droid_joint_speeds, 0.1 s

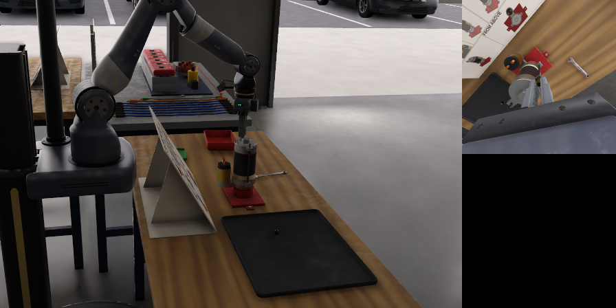R joints -5 39 85 0 57 32, 526 45 213, -1 0 -100, 45 89 0, 9. Torso joints 587. Base. Camera 40 -1538 783, 26 90 -36, 97 -26 4

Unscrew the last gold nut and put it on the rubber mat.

[0.00, 0.00, 0.00, 0.00, 0.00, -2.03, 1.00, 0.000, 0.000, 0.000, 0.00]
